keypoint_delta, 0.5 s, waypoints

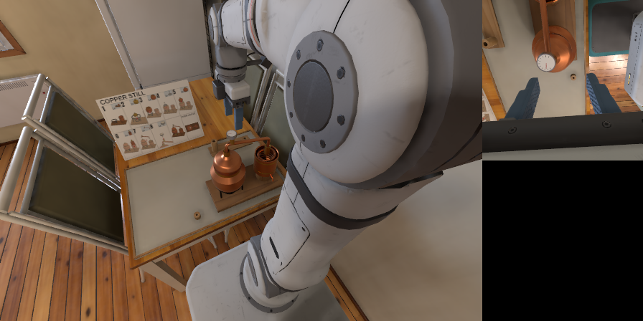R -22 351 451, 0 100 0, 42 0 -91, 58. Camera 772, 0 77 64, 100 0 0

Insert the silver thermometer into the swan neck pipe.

R504479485501500499501499499
